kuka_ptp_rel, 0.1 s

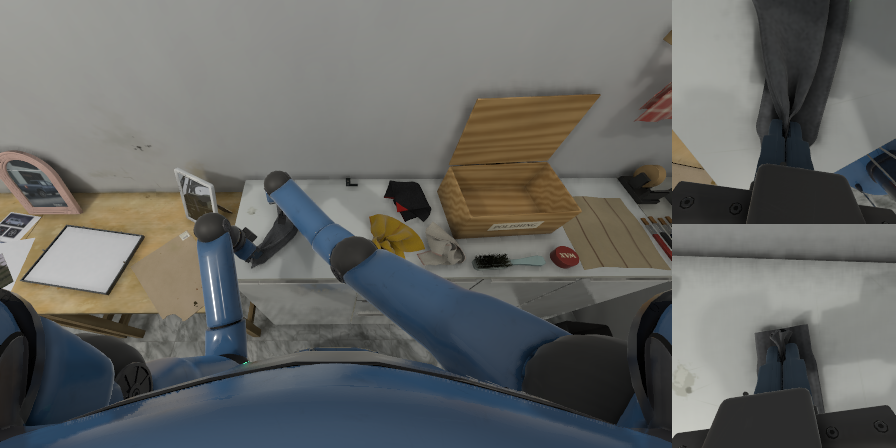R joints -38 47 39 -13 -59 27, 660 185 28, 47 13 -87, 25 -97 0, 6. L joints 12 -1 116 12 -106 -50, 447 251 26, 19 -16 -97, -66 -75 0, 6. Torso joints 638. Base. Head 0 58. Camera 99 0 752, 53 0 -85, 0 -100 0

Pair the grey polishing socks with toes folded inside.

R: PTP_REL {A1 0.00, A2 0.01, A3 0.05, A4 0.01, A5 -0.06, A6 -0.03}
R: GRIP(45.6)
L: PTP_REL {A1 -0.11, A2 0.01, A3 0.15, A4 -0.05, A5 -0.09, A6 0.37}
L: GRIP(45.7)
